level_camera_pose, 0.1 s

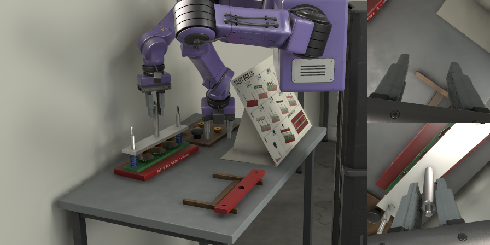R -109 552 1847, 0 100 0, -93 0 -37, 23. L 81 590 1735, 0 91 42, 100 0 -2, 54. Base. Camera 723, -1 30 95, 100 4 0
R473638712500600500407500463023 L520648684500591542600500498054 B500500500

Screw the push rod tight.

R473638712500600500443500418023
